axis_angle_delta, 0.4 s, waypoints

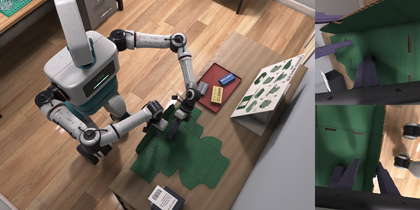R 460 24 45, 0 0 -100, -100 -3 0, 44. L 537 65 18, 3 -72 -70, -1 70 -72, 0. Base. Camera 795 -418 1348, -28 39 -88, 79 62 2

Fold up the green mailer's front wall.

right position: 0.0 0.0 -0.1; rotation: -0.43 0.49 -0.76 0.1; gripper: 0.4
left position: 0.1 2.2 1.9; rotation: -0.70 0.58 -0.41 1.2; gripper: 4.0
